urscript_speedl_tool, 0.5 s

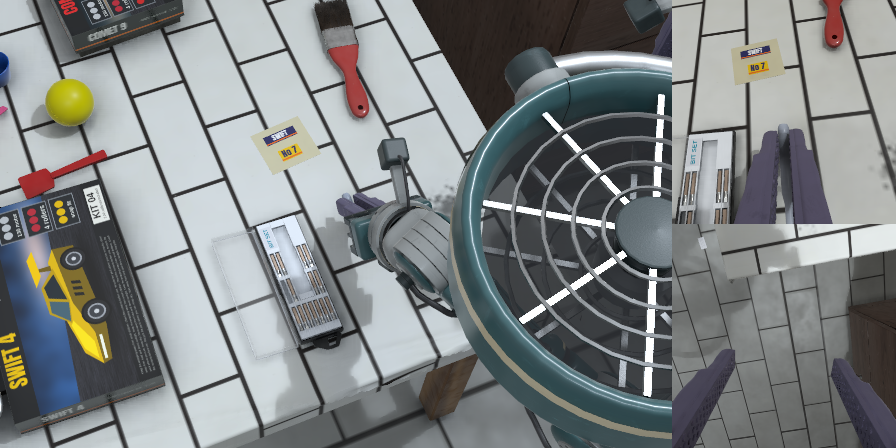R 360 833 588, -2 100 0, -13 0 99, 80. L 61 1006 562, -27 74 62, 93 4 37, 8. Camera 1058, 4 88 47, 100 -4 0

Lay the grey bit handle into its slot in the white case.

speedl(in_tool([0.000, 0.000, 0.000, 0.00, 0.00, 0.00]), a=5) # right
rq_move(0) # right
speedl(in_tool([-0.006, -0.089, 0.007, 0.00, 0.00, 0.00]), a=5) # left
rq_move(237) # left
